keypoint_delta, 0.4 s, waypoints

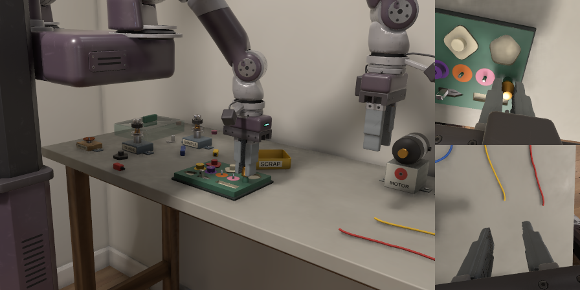R 294 197 759, 0 100 0, -65 0 -76, 40. L 69 306 909, 0 100 0, 76 1 -65, 17. Base. Camera 356, 1 27 96, 100 -2 0

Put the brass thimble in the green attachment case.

R499500500501499501501499501 L500506500488501511512501491 B500500500
